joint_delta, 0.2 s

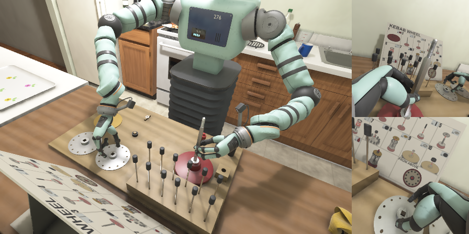R joints 77 34 -94 65 -133 33 -102, 630 -75 49, 3 37 -93, 100 -8 0, 28, tips 13 11 105, 13 67 105, 5 37 62. L joints 22 48 -24 95 93 -34 44, 527 187 122, 9 -88 -47, -100 -10 -2, 6, tips 12 -29 104, 17 -47 105, 3 -47 105. Torso joints 343. Base. Camera 914 287 541, -71 -34 -62, -48 87 7

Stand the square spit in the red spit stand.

R489490500485494491503493t500505500i500495500m500500500 L501498499496502500497494t501498499i500502499m500501500 B500500500
